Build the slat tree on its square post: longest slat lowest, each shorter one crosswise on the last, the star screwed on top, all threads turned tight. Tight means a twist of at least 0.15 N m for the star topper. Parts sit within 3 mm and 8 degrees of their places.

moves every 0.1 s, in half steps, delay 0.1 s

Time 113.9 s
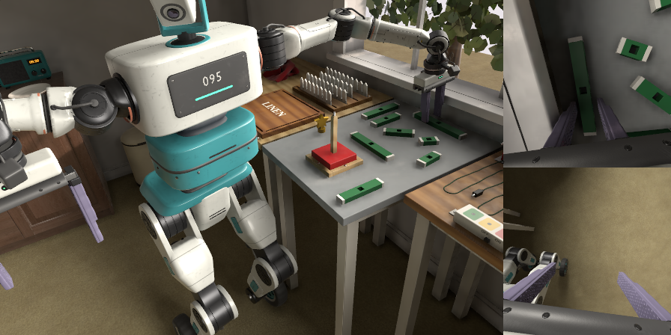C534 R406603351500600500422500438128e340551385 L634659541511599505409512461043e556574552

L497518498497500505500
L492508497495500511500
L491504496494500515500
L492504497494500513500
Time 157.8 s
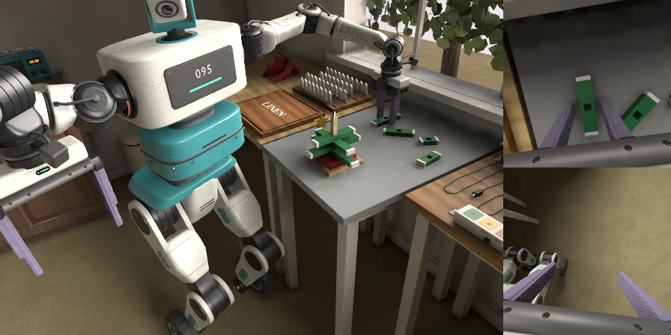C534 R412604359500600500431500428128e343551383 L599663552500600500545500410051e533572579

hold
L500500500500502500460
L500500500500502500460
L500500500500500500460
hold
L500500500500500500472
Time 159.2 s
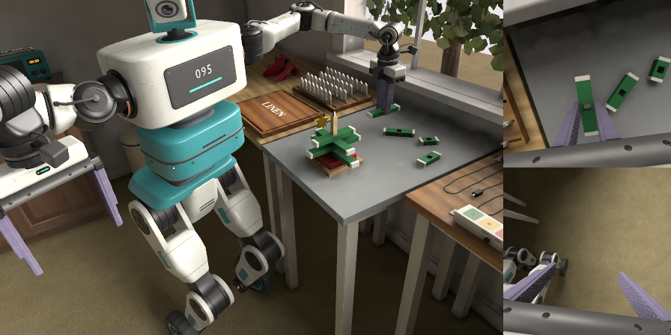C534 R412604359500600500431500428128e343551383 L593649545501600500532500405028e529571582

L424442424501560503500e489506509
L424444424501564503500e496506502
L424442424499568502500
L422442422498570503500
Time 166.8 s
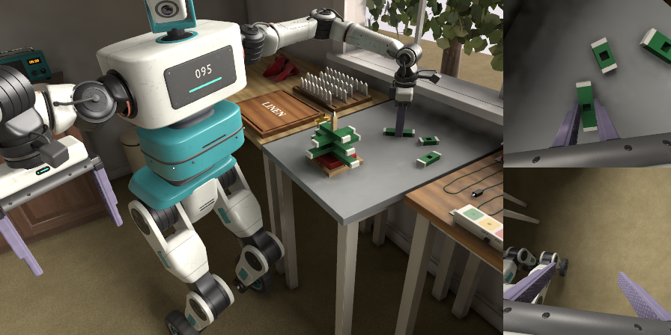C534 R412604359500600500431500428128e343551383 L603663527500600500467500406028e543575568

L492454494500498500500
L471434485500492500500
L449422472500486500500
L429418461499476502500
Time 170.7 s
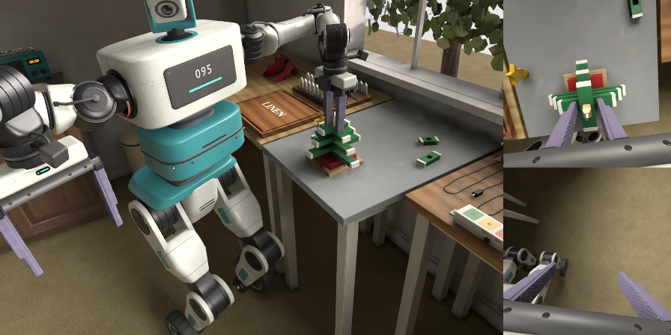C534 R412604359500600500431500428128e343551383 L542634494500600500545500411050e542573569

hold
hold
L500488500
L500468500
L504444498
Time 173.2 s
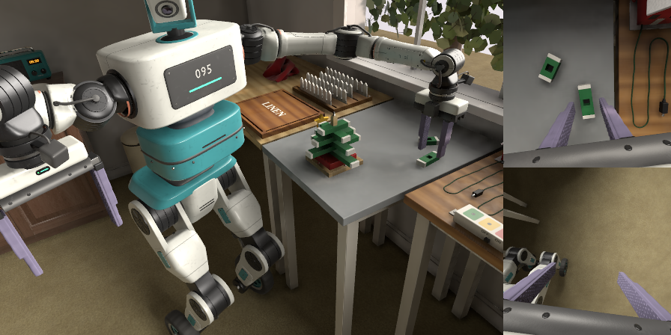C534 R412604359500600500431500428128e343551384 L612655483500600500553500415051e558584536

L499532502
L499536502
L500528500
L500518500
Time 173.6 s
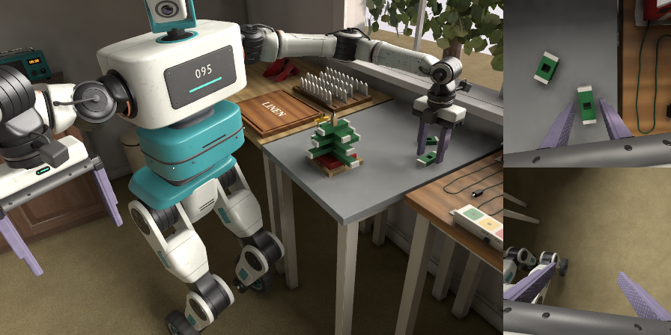C534 R412604359500600500431500428128e343551384 L611661484500600500553500415051e558585536

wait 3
L500498500500500500460
L500498500500500500460
L500500500500500500460
hold
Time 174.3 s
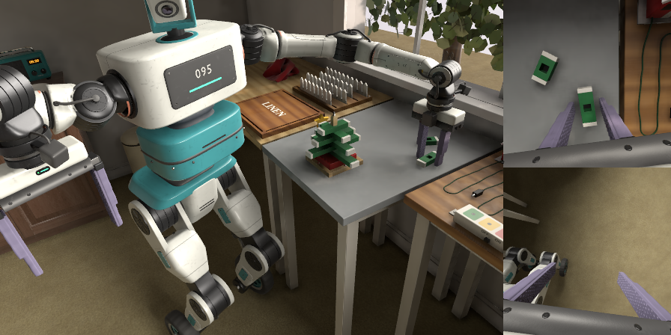C534 R412604359500600500431500428128e343551384 L611663484500600500553500415051e558586536

L500500500500500500460
hold
L498490499
L497472501
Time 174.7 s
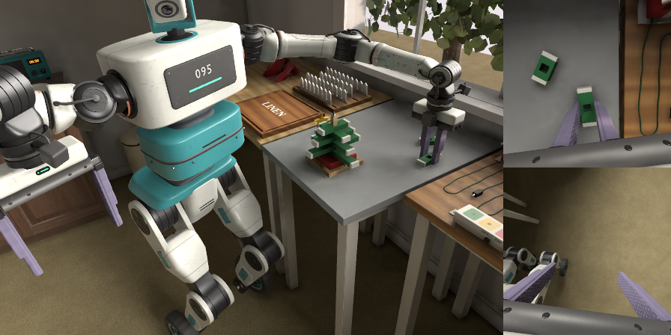C534 R412604359500600500431500428128e343551384 L611663484500600500553500415028e558586536

L484450501500508500500
L464434507500518500500
L441428508499532502500
L422430512501546503500
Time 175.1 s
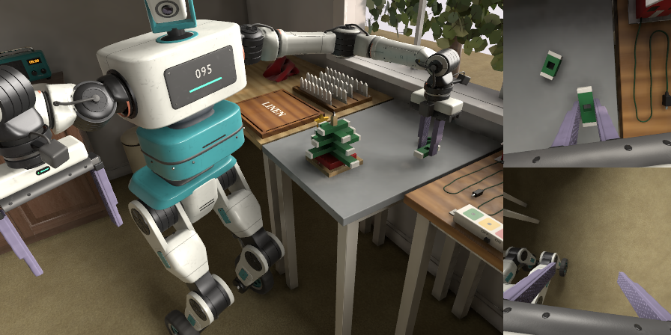C534 R412604359500600500431500428128e343551384 L609655484501600500549500413028e557583540

L411432514502558501500
L405434515501566503500
L406436513501570503500
L409436513501572503500
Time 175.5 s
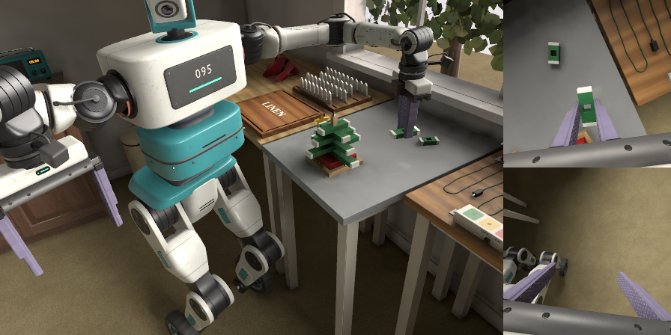C534 R412604359500600500431500428128e343551384 L589638487501600500508500400028e553577553

L411438514501572503500
L412438512501572503500
L409440513501572503500
L404446512501572503500
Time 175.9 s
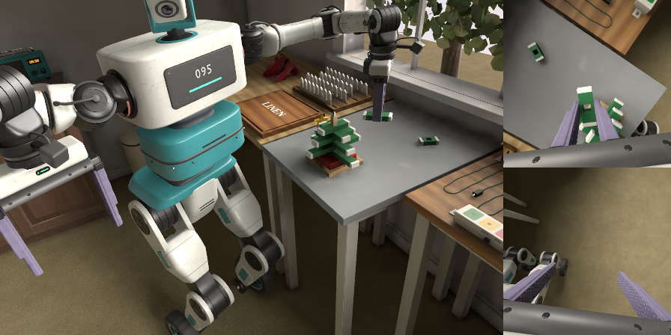C534 R412604359500600500431500428128e343551384 L570624490501600499456500410028e549574561

L406462513501568503500
L409480513501560503500
L424494511501546503500
L445500506501530503500
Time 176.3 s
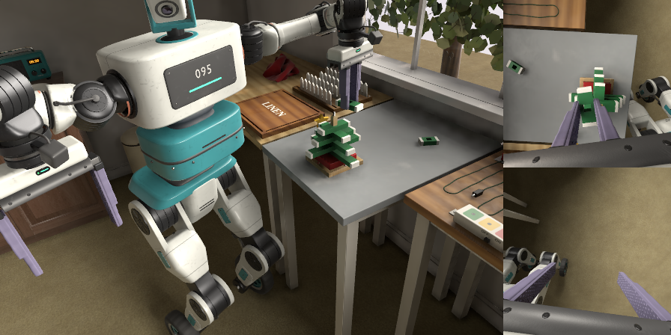C534 R412604359500600500431500428128e343551384 L550616493501600499418500442028e546571565

L467502502501516503500
L487502501
L497500501
hold
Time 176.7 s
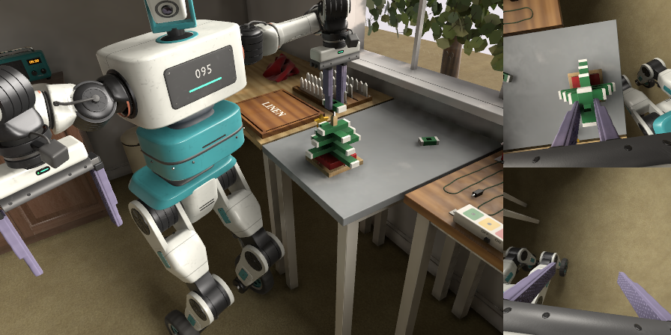C534 R412604359500600500431500428128e343551384 L542616494500600500411500455028e545571566

L500500500
L500508500
L501522498
L501530498
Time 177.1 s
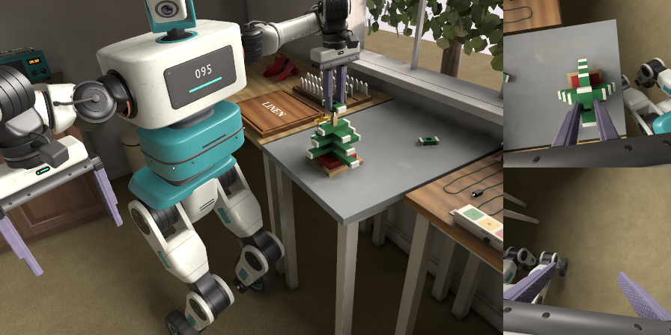C534 R412604359500600500431500428128e343551384 L542617494500600500411500455028e545571566

L500530500
L500532500
L500538500
L500538500
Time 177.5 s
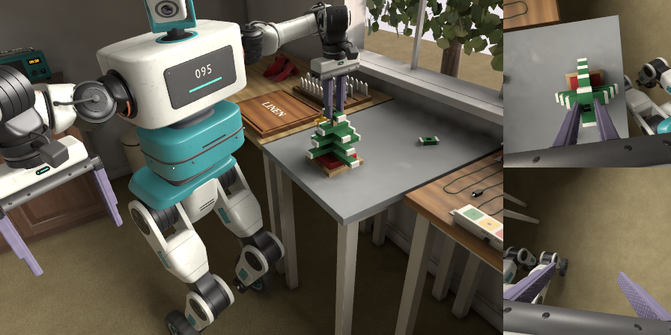C534 R412604359500600500431500428128e343551384 L542624494500600500411500455028e544572568

L500530500
L500518500
L500508500
hold
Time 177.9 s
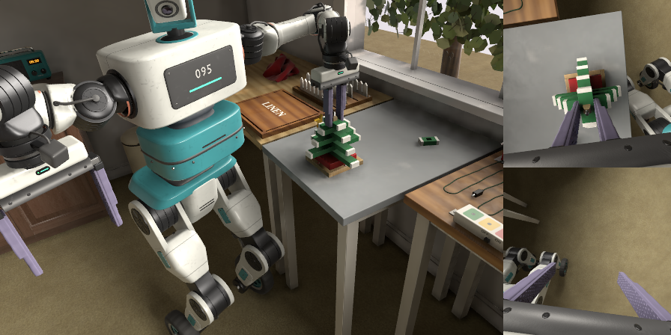C534 R412603359500600500431500428128e343551384 L542630494500600500411500455028e543572569

hold
L500502500500500500523
hold
hold
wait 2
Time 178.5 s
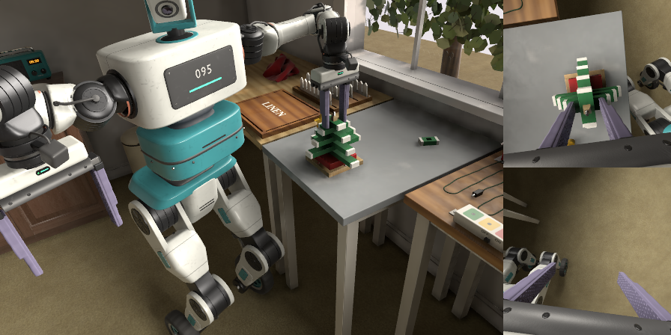C534 R412604359500600500431500428128e343551384 L542630494500600500411500455051e543572569

hold
L500488500
L500466500
L513446502500496500500
L536432508500490500500
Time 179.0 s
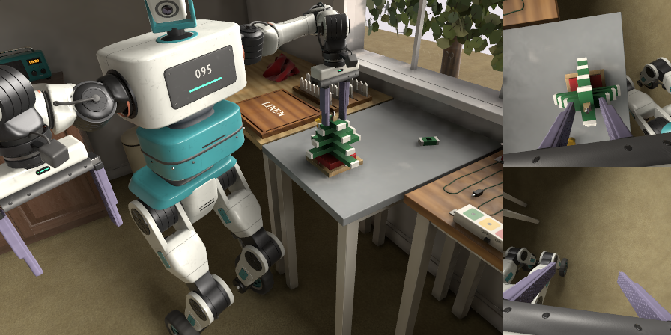C534 R412604359500600500431500428128e343551384 L542627494500600500411500455051e543572569

L566446514502480501500
L599484519502468501500
L615522523500460500500
L615548523501454498500
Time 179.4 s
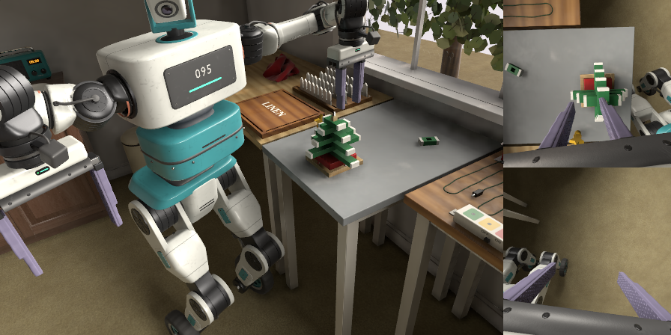C534 R412604359500600500431500428128e343551384 L556617497499600500419499442051e544571568

L612560524501452498500
L612564521501452498500e511506491
Re499506497 L611566522501450496500e517506482
L612566521501450496500e521510473
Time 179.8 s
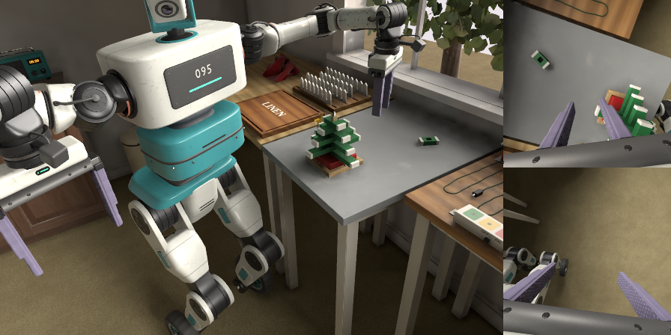C534 R412603359500600500431500428128e343550384 L580628501498600500443499418051e545573566

L612564521499452497500
L613564522499456497500
L606564522502462497500
L594562518502468497500
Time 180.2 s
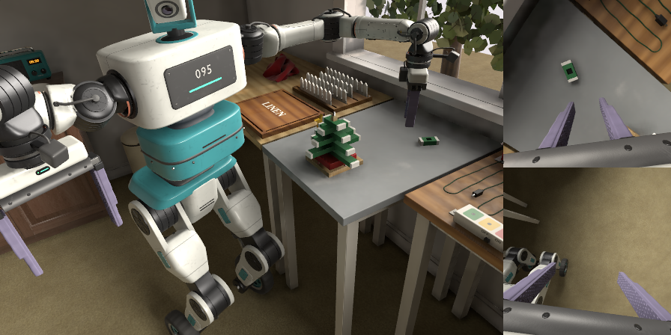C534 R412603359500600500431500428128e343551383 L604642506498600499476499403051e550576558

L573556514501478496500
L546548510501488496500
L524532507502494497500
L511514502
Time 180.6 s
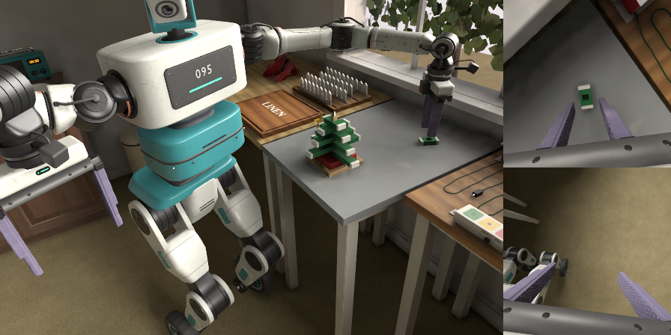C534 R412604359500600500431500428128e343551383 L620653509499600499493499400051e555581546

hold
hold
hold
L500518500
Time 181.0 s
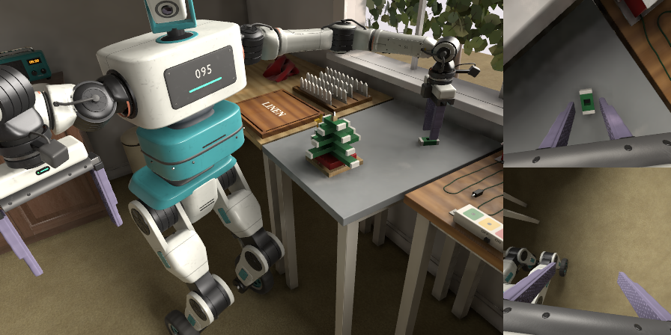C534 R412604359500600500431500428128e343551383 L621655509500600500494500400051e556581545

L498532499
L498536499
L500528500
L500516500
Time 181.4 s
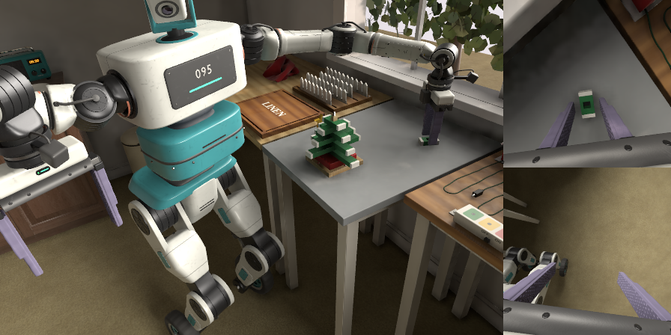C534 R412604359500600500431500428128e343551383 L621661509500600500494500400051e556583545

hold
hold
L500500500500502500460
L500500500500502500460
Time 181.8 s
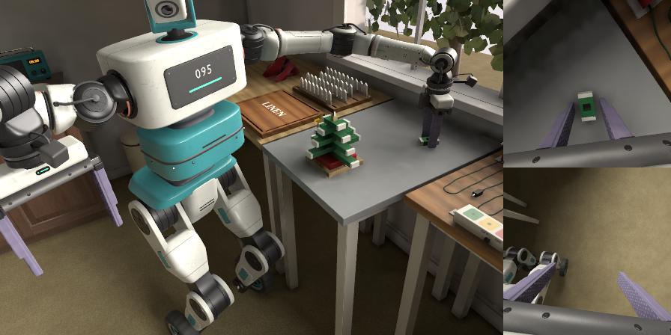C534 R412604359500600500431500428128e343551383 L621663509500600500494500400051e556584544

L500500500500500500460
L500500500500500500460
L500500500500500500472
hold
L500498500
L498480499
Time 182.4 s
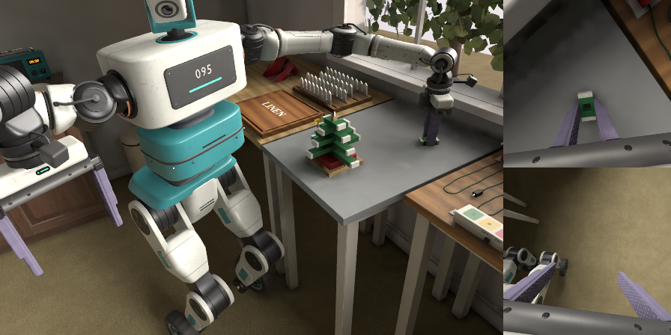C534 R412604359500600500431500428128e343551383 L621663509500600500494500400028e556584544

L491458499500498500500
L469440496500496500500
L444432490500492500500
L419432483499486502500
